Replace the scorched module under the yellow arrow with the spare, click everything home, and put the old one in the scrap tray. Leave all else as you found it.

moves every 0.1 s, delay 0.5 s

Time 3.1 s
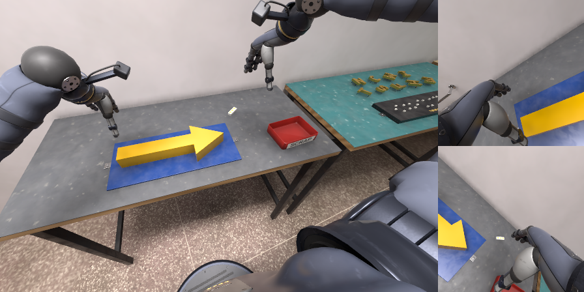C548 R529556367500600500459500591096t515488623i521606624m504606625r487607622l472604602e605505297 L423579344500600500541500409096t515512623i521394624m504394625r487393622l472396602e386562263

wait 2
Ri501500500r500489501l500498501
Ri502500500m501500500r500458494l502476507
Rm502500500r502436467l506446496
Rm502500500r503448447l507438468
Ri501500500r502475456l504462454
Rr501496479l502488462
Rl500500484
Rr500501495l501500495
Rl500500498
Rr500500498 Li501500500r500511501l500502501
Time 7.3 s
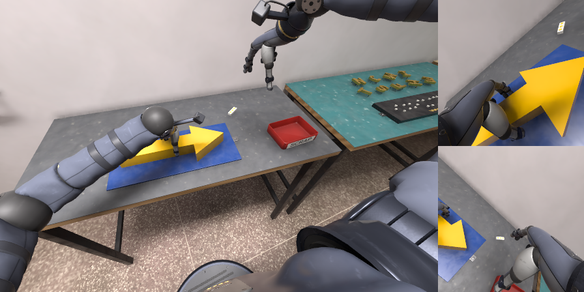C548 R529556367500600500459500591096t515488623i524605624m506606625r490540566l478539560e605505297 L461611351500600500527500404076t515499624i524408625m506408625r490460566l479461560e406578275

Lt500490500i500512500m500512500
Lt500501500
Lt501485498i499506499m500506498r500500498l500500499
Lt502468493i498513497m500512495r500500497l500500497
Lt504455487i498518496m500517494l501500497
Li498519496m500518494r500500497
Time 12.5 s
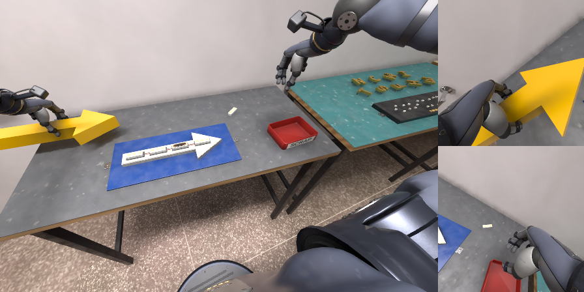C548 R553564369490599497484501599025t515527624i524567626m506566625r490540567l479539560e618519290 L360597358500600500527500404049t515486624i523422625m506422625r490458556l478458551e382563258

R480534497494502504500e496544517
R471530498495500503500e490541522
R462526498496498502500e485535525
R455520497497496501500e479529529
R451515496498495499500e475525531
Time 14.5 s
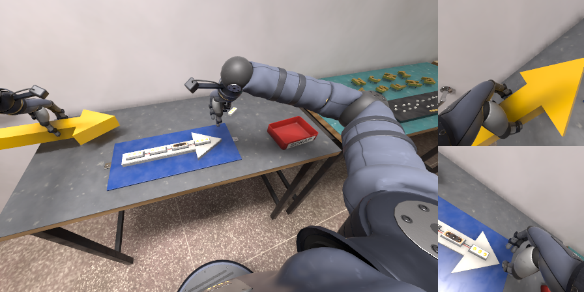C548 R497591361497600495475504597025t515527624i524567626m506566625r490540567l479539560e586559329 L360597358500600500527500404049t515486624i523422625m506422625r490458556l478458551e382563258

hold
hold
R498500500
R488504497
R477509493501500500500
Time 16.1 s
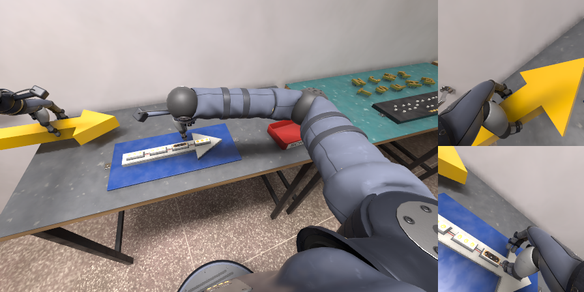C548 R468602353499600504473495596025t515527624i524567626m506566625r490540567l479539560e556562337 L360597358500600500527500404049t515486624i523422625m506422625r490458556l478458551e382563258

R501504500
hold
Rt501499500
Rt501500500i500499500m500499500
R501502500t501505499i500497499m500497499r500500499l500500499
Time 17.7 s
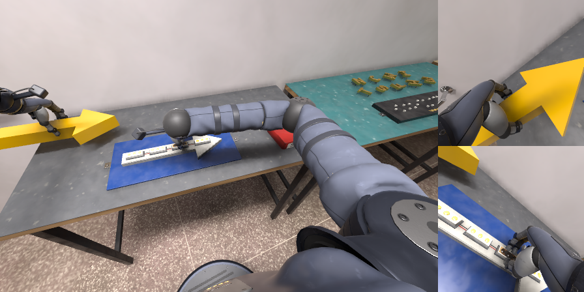C548 R464612351499600505472495596012t515533623i524560624m505560623r490540561l479540555e553568336 L360596359500600500527500404049t515486624i523422625m506422625r490458556l478458551e382563258

R500495502t505536481r499501499l500501499 Lt503456486i499522495r500499500
R500493502t504534483i497485494m501486493
R501490502t504531486i497487495m501487494
R502488501t503528488i497488495m500488494r500501499l500501499
R507480501500499500500t503526490i498489496m499489495
R514474502500498500500t503524490r500501499
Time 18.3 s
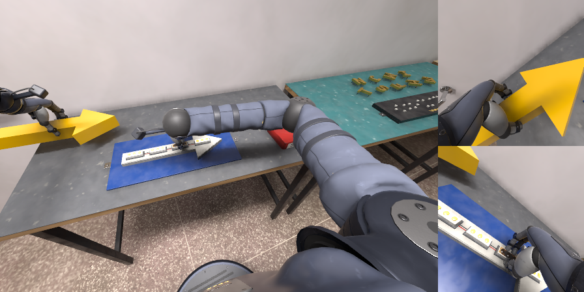C548 R464612351499600505472495596012t515533623i524560624m505560624r490541558l479540552e553567336 L360597358500600500527500404049t515486624i523422625m506422625r490458556l478458551e382563258

R529478505500497500500t502523491i499489496m500490495r500501499e532487499
R544487507500496500500i499490496e547490494
R552494508500496500500e557493489
R554498509500495500500
R553500509499495500500t502525490i498488496m499489495
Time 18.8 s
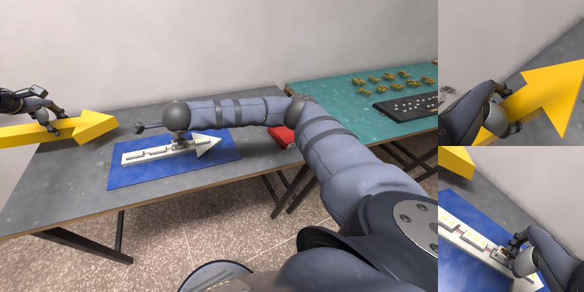C548 R465606352499600505472495596012t515533623i523561624m506560624r490542556l478542551e554565336 L360597358500600500527500404049t514486624i524422625m506422625r490457556l478458551e382563258

R552500509499496500500t503527488m499488494
R553500508499496500500t503529488i498485495m499485494
R554500508500495500500
R554500509500495500500
R553499509500496500500t503528488i497487495m499486493 Lt505456486
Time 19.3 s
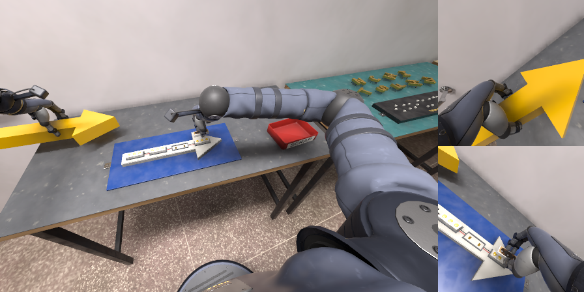C548 R488600356498600506465494594013t515533623i524561624m507561624r490543556l478542551e579560332 L360597358500600500527500404049t514486624i524422625m506422625r490457556l478458551e382563258

R553500509499496500500t502526490i497488496m499488494
R552499509499495500500t502524491i498489496m499489495
R553499509500495500500t502523491i499490496
R553500509500496500500t502522492
R553500509500496500500t502521492m499490495
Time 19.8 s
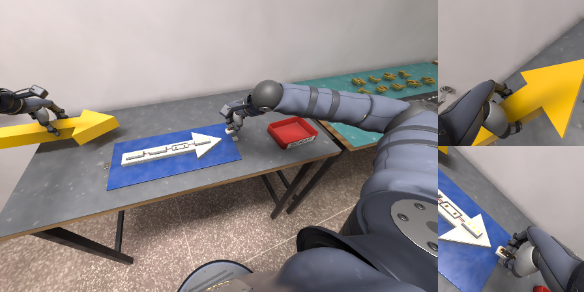C548 R516600361498600505457495590012t515533624i524560625m507560625r490543556l478542551e607557315 L360597358500600500527500404049t514486624i524422625m506422625r490457556l478458551e382563258

R553500509500496499500i498491497
R553500509500495499500
R551502509500495500500t502523491i498490496m500489495e509496479
R542507507500496500500t502524491i498488496e505500486
R531511505500497500500
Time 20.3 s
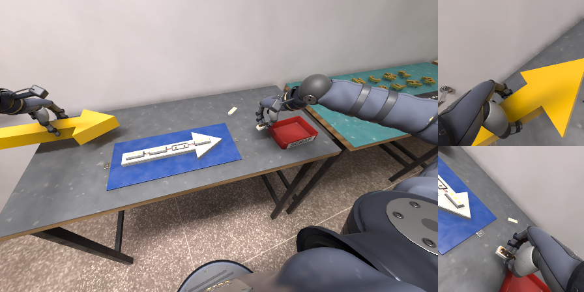C548 R545600366497600504450495586013t515533624i524560625m506560624r490543556l478542551e623550294 L360597358500600500527500404049t515487625i524422625m506422625r490457556l478458551e382563258

R517509502t502525490m499488495
hold
R500500500500500499500
Rt502524491i499489496
hold
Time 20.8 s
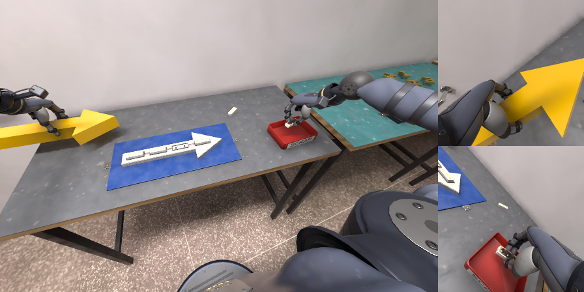C548 R572601370497600503443495582012t515533624i523561625m506560624r490543556l478542551e628547281 L360597358500600500527500404049t515487625i524422625m506422625r490457556l478458551e382563258

R500501499
R500509499t502523492m500489495
R500519499
R500524500
R500523500t501521492i498491497m499490495
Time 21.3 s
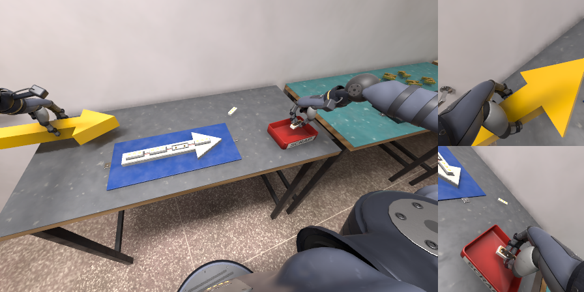C548 R576603371498600503442496581012t515533624i523561625m506560624r490543556l478542551e629547280 L360597358500600500527500404049t515487625i524422625m506422625r490457556l478458551e382563258

R500519499
R500513499t501516495i499493498m499493497
R500507499t500505498i500497499m500497499
R500502500t500499500i501500500m501501500 Lt506456486
Rt500498500i500502500m501502500
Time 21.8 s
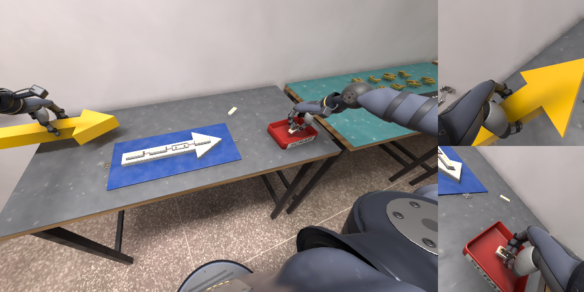C548 R576610371498600503442496581013t515533624i524560625m507560624r490543556l478542551e628547281 L360597358500600500527500404049t515487625i524422625m506422625r490457556l478458551e382563258

Rt500497500i500504500m500503500
Rt500496500i500505500m500504500
Rt500493500i500506500m500507500r500498504l500498504
Ri500505500r500499503l500499503
Rt500497500m499504500r500498507l501498506
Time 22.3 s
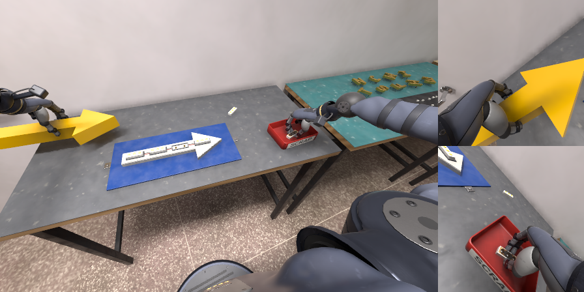C548 R576617371498600503442496581015t515531624i524561625m507561625r490543556l478542551e628547283 L360597358500600500527500404049t515487625i524422625m506422625r490457556l478458551e382563258

Rr500499504 Lt503456486m499521494
Rl500500503
Rr500500502l500500502
Rr500500502l500500502
Rr500500502
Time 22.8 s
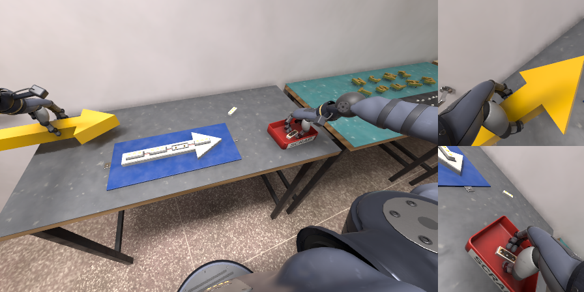C548 R576617371498600503442496581029t515524624i524568625m507569625r490541558l478540553e628547283 L360597358500600500527500404049t517487625i524422625m506422625r490457556l478458551e382563258

Rr500500502 Lt502456486
R500498500i500501500
R500486500
R498473501500499500500
R490465506500496500500
R481465513500494500500
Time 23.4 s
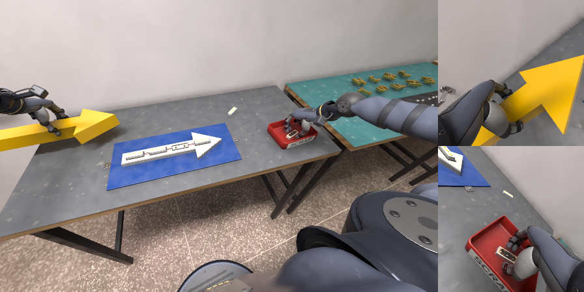C548 R576617371498600503442496581031t515524624i524569625m506570625r490540564l478539559e628547283 L360597358500600500527500404049t517487625i524422625m506422625r490457556l478458551e382563258

R470476521500494500500
R462489526500494500500
R459496529500493500500
R458499529500493500500
R458499528500493500500e473507539
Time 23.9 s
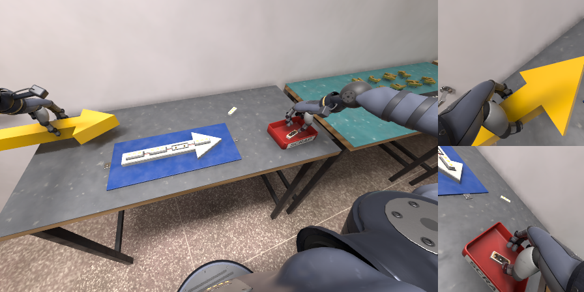C548 R574607372498600503440496580032t515524624i524570625m506570625r490540566l478539559e628547283 L360597359500600500527500404049t516487625i524422625m506422626r490457556l478458551e382563258

R458500528501494500500
R458499529501494500500
R458500528500493500500
R459499528501493500500
R459501528501494500500
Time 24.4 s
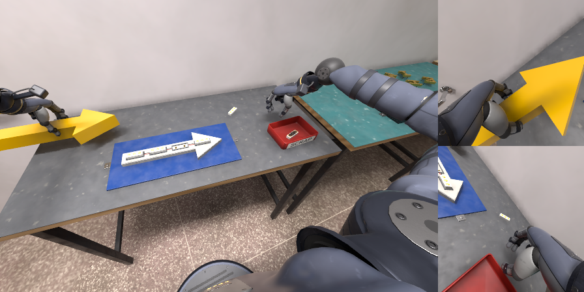C548 R555600386497600503430496571032t515524624i524570625m506570625r490540566l478539559e618553302 L360597358500600500527500404049t516487625i524422625m506422626r490457556l478458551e382563258

R461506527501494500500
R465512524501494501500e458504523
R477520516501495500500
R490522508501496500500
R498515502
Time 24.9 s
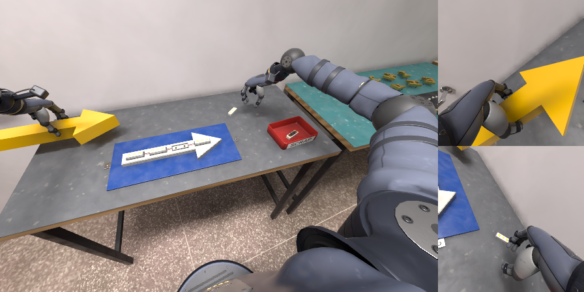C548 R532600401497600502422496562032t515524624i524570625m506570625r490540566l478539559e599557321 L360597358500600500527500404049t516487625i524422625m506422626r490457556l478458551e382563258

hold
R500500499 Lt502456486
hold
R500502500
R501511500
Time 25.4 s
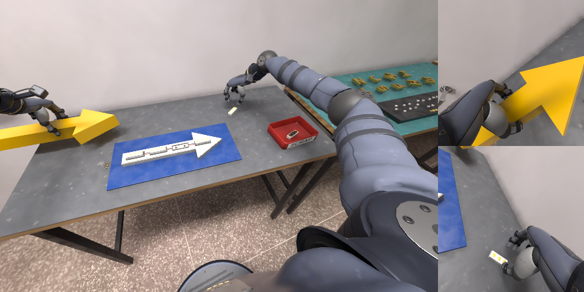C548 R517607411496600502416496553032t515524624i524570625m506570625r490540566l478539559e580560331 L360597358500600500527500404049t516487625i524422625m506422626r490457556l478458551e382563258

R500520500
R500522500
R500517500
R500510500
hold
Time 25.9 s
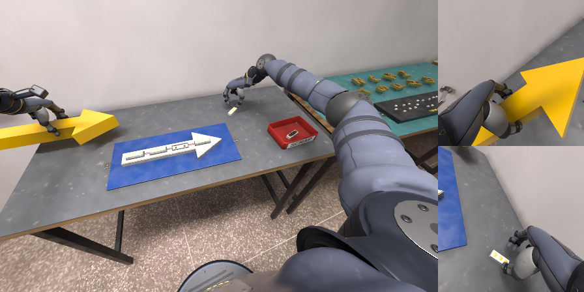C548 R516609412496600502415495553032t515524624i524570625m506570625r490540566l478539559e580561331 L360597358500600500527500404049t515487624i524422625m506422626r490457556l478458551e382563258

hold
Rt500499500
Rt500502500i500497500m500498500
Rt500506499i500498500
R500502499t501516497i499494499m500494499r500500498l501500498
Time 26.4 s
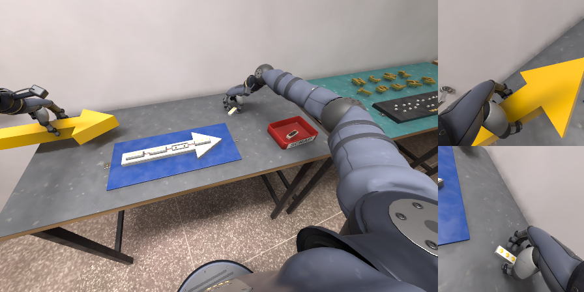C548 R516618412496600503415495553032t515523624i524570625m506570625r490540566l478539559e579565331 L360597358500600500527500404049t515487624i524422625m506422626r490457556l478458551e382563258

Rt502525493i499490498m500490497r500500497
Rt502520494i499491498r500500497l501500497
Rt499489502i501503501m500503501r500500502l500500502
Rt500505499i500497499m500496499r500500502l500500502
Rt502521492i499489497m499489496r500501499l500500499
Rt505535483i498482493m499482492r500500497 Lt505456486m499522493
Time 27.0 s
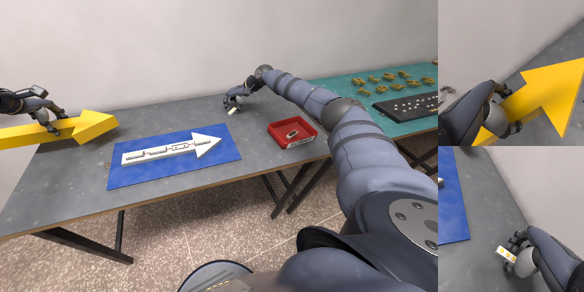C548 R516618412496600502415495553019t515532623i523566625m506566624r490540565l479539558e579565331 L360597358500600500527500404049t515487624i524422625m506422626r490457556l478458551e382563258

Rr500500497
Rt504532483i497482493m500483492r500500497l501501498
Rl501501498
R500494500500501499500r500500497l500501498
R500483500500503500500t504531484i498482494m498483493r500500497l500500498
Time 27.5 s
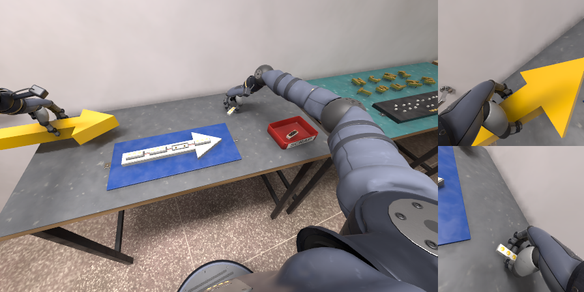C548 R516618412496600502415495553013t516536622i523564624m506563624r490541564l479539557e579565331 L360597358500600500527500404049t515487624i524422625m506422626r490457556l478458551e382563258

R496470495500506500500t503530485i498483494l500500498
R490461488500509500500t503529486m498484493r500501498l500501498
R481465477500511500500t503527487i498484494m499485493e515478496
R471479466500512500500t502525488i499485495m499486494r499501499l500501499
R465492460500512500500t502524489i499486495m499487494r499501499l500501499
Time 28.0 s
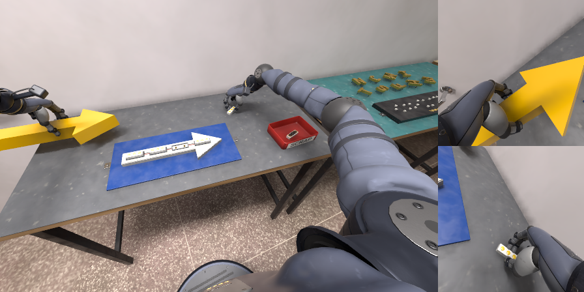C548 R516617412497600502416496554012t516537622i523564624m508563624r490540560l479540554e579565331 L360597358500600500527500404049t516487625i524422625m506422626r490457556l478458551e382563258

R463498458499513500500t502523490
R463499458499513500500r500501499
R462499457500513501500i499487496m500488495r500501499
R462500457500513501500
R463501457499513500500e474500510
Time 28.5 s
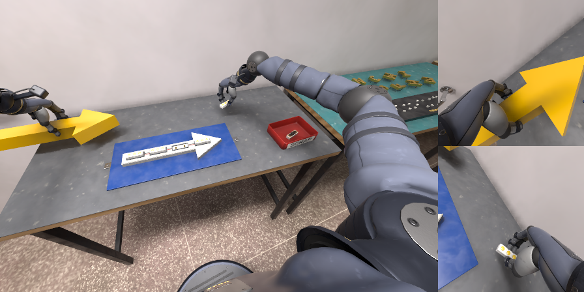C548 R506602400497600503427496569012t516536622i523564625m506563624r490541557l478542552e585556330 L360597358500600500527500404049t516487625i524422625m506422626r490457556l478458551e382563258

R463500457499513500500e468499511
R463500457500512500500e461499511
R464502458500512500500t502522491i498488496e457500510
R465505461500512500500
R473509469499511500500
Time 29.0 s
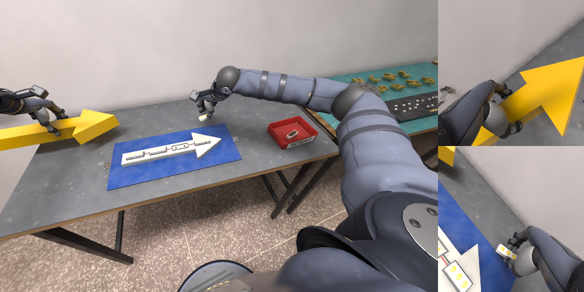C548 R486602377498600504446495584012t516536623i524563625m507563624r490543556l478542551e581555332 L360597358500600500527500404049t516487625i524422625m506422626r490457556l478458551e382563258

R484514481499508500500i498489496
R493514491500505500500
R498510496
R500504499
R499501499
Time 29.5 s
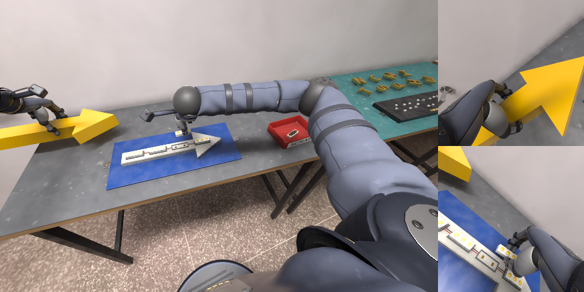C548 R467602355498600505466495594012t516536623i524563625m507563624r490543556l478542551e560555337 L360596358500600500527500404049t516487625i524422625m506422626r490457556l478458551e382562258

R499501499
hold
hold
R501499500
hold
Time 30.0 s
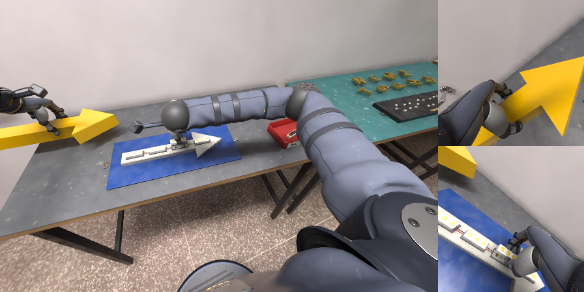C548 R464608351499600504473495596012t516536623i524563625m507563624r490543556l478542551e552558337 L360596358500600500527500404049t516487625i524422625m506422626r490457556l478458551e382562258

hold
R502502498500499500500
R504504497500498500500
R504506498
R502506499
R500507499 Lt503456486
R500506500
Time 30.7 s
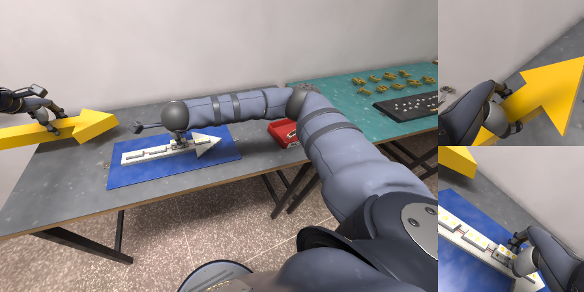C548 R464608351499600504473496596012t516536623i524563625m507563624r490543556l478542551e552559337 L360596358500600500527500404049t516487625i524422625m506422626r490457556l478458551e382562258

R500504500
hold
Rt502524490
hold
Rt502518493i498491497m499491496
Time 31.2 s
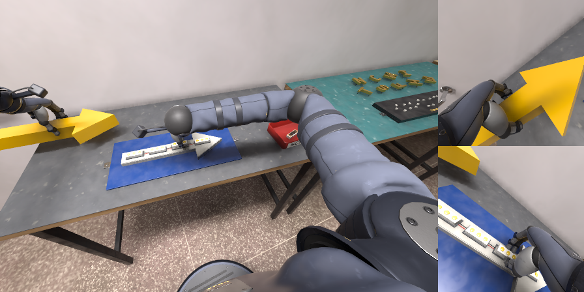C548 R465611350499600504471496596012t516536623i524563625m507563624r490543556l478542551e554560337 L360596358500600500527500404049t515487625i524422625m506422626r490457556l478458551e382562258

Rt501506498i499497499m500497499
Rt500499500i500501500m500501500
Rt500498500i501502500m500502500
Rt500497500i500503500m500503500
Rt500496500i500504500m500504500
Rt500492501i500505501m500505501r500500503l501498503
Rt499490501i500503500r500499504l500499503
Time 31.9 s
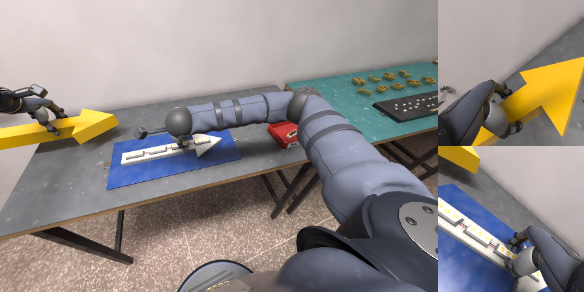C548 R465612351499600504471495596013t516535623i523563625m507563624r490543556l478542551e554561337 L360596358500600500527500404049t515487625i524422625m506422626r490457556l478458551e382562258

Rt499489501i500501500r500498507l500499504
Rt499491501r500499504l500499502
R500498500t500498501r500500504l501497504
R499491500t500502500r500500502l501498503
R499485499r500500502l501499504
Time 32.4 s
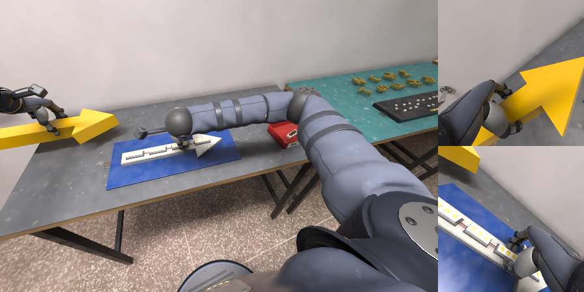C548 R465612351499600504471496596023t516531623i524568625m507568625r490542556l478542551e554561337 L360596358500600500527500404049t515487625i524422625m506422626r490457556l478458551e382562258

R501488492498501499500r500500502l500500502e499491501
R503496486495502498500t500501500r500500502
R502503489t500501500
R501507495r500499501l500501500
R501508499
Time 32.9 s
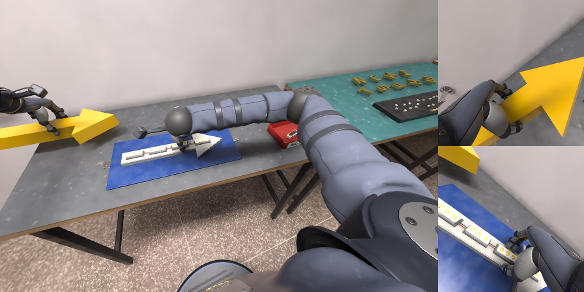C548 R465611351499600504471496596034t515521625i524569625m507570625r490541564l479538557e554560337 L360596358500600500527500404049t515487625i524422625m506422626r490457556l478458551e382562258

R501509500
R501511499i500501501m499501501
R501512499i500502501
R501512499498500499500
hold
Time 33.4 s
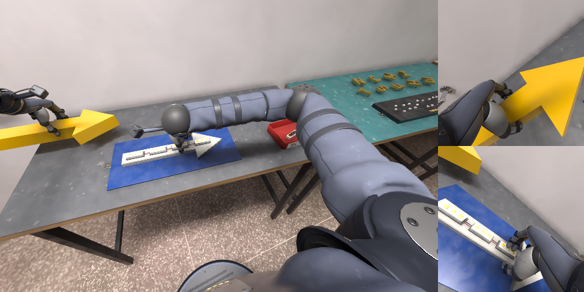C548 R466609346500600500473500596031t515523624i524569625m507570625r490541566l478539559e553560337 L360597358500600500527500404049t515487625i524422625m506422626r490457556l478458551e382563258

Ri501503501
Ri501504502m500502502
R502509500m500503502 L502500501
R502497500i501505502 L512500501
R503483500t500496500i501510501m500508501 L525500500
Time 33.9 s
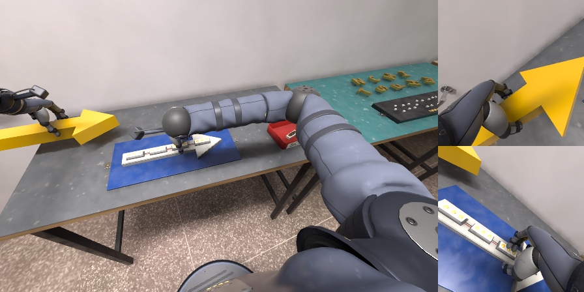C548 R465610347499600502473498596030t515523624i523568624m506569624r490540566l478539559e553560338 L360597359500600500527500404049t515487625i524422625m506422626r490457556l478458551e382563259

R509466505t500487500i500516500m500515500e507481501 L539499498499500501500
R518459507t500482500i500517499m500517499e517477500 L548497496
R531467512i499511499m500512499e533481498 L554497495500500502500
R542480517 L556498496
R547490520 L556500497499500501500
R547492520 L556498498499500501500e508499511
R548494519 L556499496499500501500
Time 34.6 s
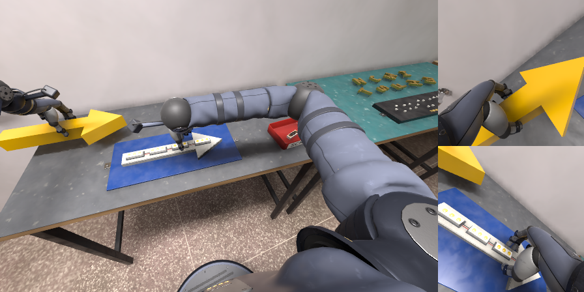C549 R467603347500600500473500596043t515519624i524578626m506577626r490540566l478539559e555557337 L370597358499600500527500404049t515487625i524422625m506422626r490457556l478458551e381565256

R548494519 L555497495499500501500
R547495519 L556498496
R547495520e540496478 L556498497499500501500
R547494521 L556499497
R548493520 L555498496500500502500
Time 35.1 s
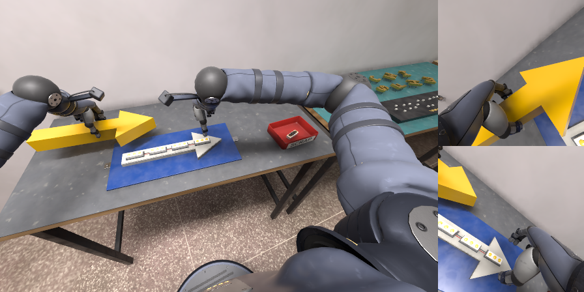C548 R488592356500600500473500596069t515505624i523589625m506589625r490540566l478539559e577551333 L400596356496600499527500404049t515487625i524422625m506422626r490457556l478458551e383567258

R548494519 L555498495
R546494519 L555498496499501501500e528495523
R541495517 L553501496499501501500
R534496514 L548504497499500501500
R519498508 L533512498
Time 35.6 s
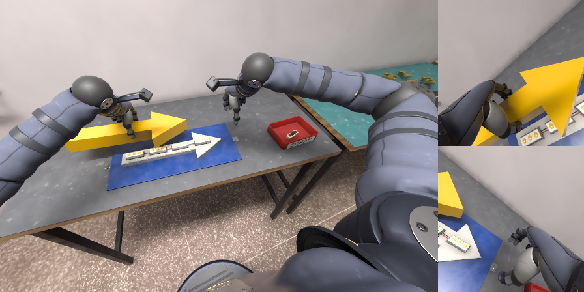C548 R514589367500600500473500596069t515505624i523589625m506589625r490540566l478539559e599550322 L430596354494600498528500404049t515487625i524422625m506422626r490457556l478458551e392568268

R506499502 L517517499500500501500
R499499500 L506513499
L501504499
hold
hold
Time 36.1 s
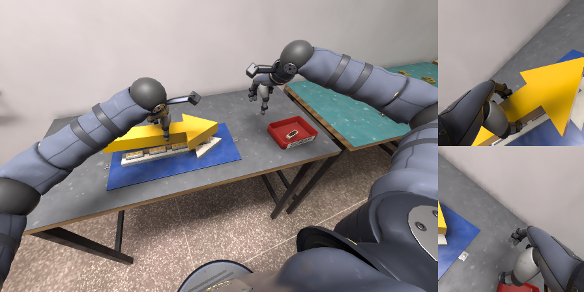C548 R537586377500600500472500596069t515505624i523589625m506589625r490540566l478539559e611550310 L458596352492600497527500404049t515487625i524422625m506422626r490457556l478458551e407568279

L500504499
L499509499500500499500
L499510499
L499508499
L498504499
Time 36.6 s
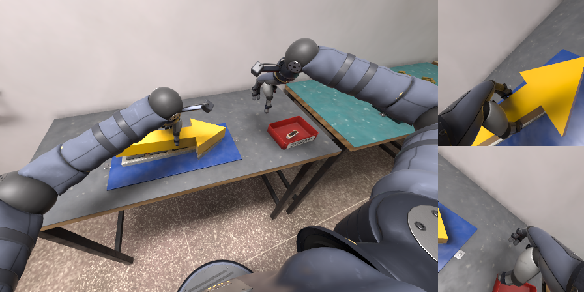C548 R539586377500600500473500596069t515505624i523589625m506589625r490540566l478539559e612550309 L463601351491600497527500404049t515487625i524422625m506422626r490457556l478458551e411570281

L496501499
L495501499
L495503498501500499500
L497505498501500498500
L498506499501500497500
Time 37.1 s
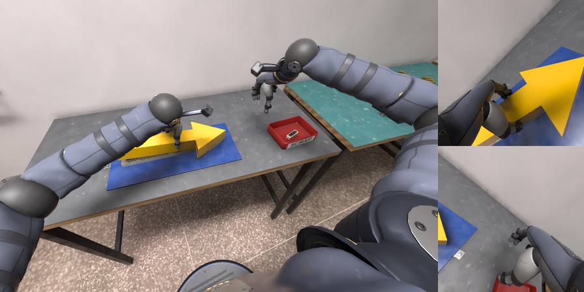C548 R539586377501600500473500596069t515505624i523589625m506589625r490540566l478539559e612550309 L463605351491600497527499404049t515487625i524422625m506422626r490457556l478458551e410573280

L499506500501500497500
L500506500501500496500
L500506500501500496500
L500505500501500497500
L500504500
